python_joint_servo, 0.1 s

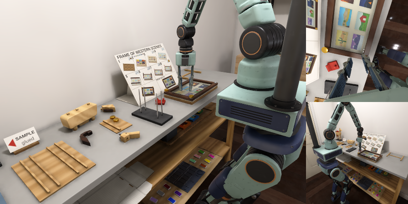R joints 21 27 4 125 -4 28 48, 403 -116 91, 0 0 -100, -88 -47 0, 37. Torso joints 384. Base. Camera -167 747 477, 63 -66 -41, -74 -66 -6
arm.servo_j([0.370, 0.476, 0.078, 2.176, -0.074, 0.488, 0.842])
arm.gripper.move(0.037)
torso.move(0.384)
base.move(0.000, 0.000, 0.000)

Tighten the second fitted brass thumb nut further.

arm.servo_j([0.302, 0.454, -0.015, 2.234, 0.015, 0.450, 1.089])
